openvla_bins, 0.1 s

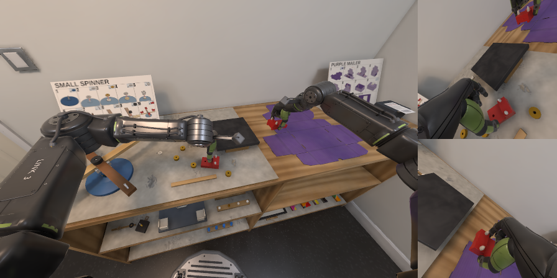R 313 -72 649, 0 72 69, -20 -68 71, 26, tips 14 19 124, 15 74 125, 6 45 63, -10 42 56, -22 41 51. L 8 54 561, 1 72 69, -15 68 -71, 38, tips 15 -11 125, 15 -83 126, 6 -43 74, -10 -40 66, -21 -39 59. Base. Head 3 44. Camera 515, 0 -72 -69

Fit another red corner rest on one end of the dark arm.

128 128 128 128 128 128 27 129 128 129 128 128 128 128 128 128 128 128 128 128 128 128 128 129 129 128 128 128 101 128 128 128 128 128 128 128 128 128 128 128 128 128 128 128 128 128 128 128 128
